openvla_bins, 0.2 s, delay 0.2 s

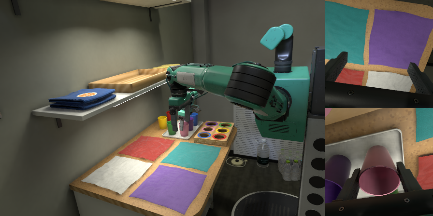R 137 119 1383, -5 93 37, -51 30 -81, 63. L 82 64 923, 10 95 30, -51 31 -80, 110. Base. Camera 601, -10 -95 -30

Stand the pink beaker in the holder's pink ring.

128 125 127 128 128 128 140 128 128 128 128 128 128 255 128 128 128
